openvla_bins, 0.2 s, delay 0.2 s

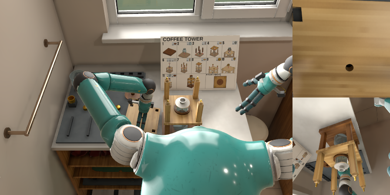R 385 -4 1124, -48 44 76, -35 70 -62, 126, tips 0 -75 146, 12 74 147, -12 74 147. L -19 107 1448, -11 66 74, 17 -72 67, 126, tips 0 102 126, 12 -102 129, -12 -102 129. Base. Camera 1971, -4 -68 -74

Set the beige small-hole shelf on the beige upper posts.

128 128 128 128 128 128 255 128 128 128 128 128 128 128 128 128 128 128 134 128 127 127 255 128 128 128 128 128 128 128 128 128 128 128 128
